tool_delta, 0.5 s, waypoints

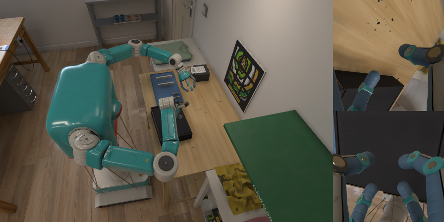R 42 864 651, 18 90 39, -42 43 -80, 41, tips 0 -30 124, 25 0 124, 0 25 124, -30 0 124. L 165 912 918, 51 73 -45, 86 -42 30, 36, tips 0 25 123, 92 0 113, 0 -25 123, -97 0 108. Base. Camera 1058, 0 78 62, 100 0 0

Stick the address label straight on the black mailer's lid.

R500500500500500500479t500512500i489500500m500489500r511500500 L585525495462495520500t500500500i504500496m500500500r500500500 B500500500
